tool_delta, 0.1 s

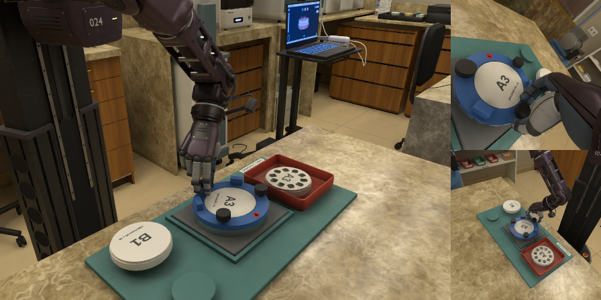R -35 364 582, 0 100 1, -26 1 -97, 33, tips 12 16 104, 20 62 105, 5 62 105, -8 34 52, -18 34 47. Base. Camera 427, 0 45 89, 100 0 0

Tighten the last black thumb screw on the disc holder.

R501500500500499455500t500500500i500500500r500500503l500500501 B500500500
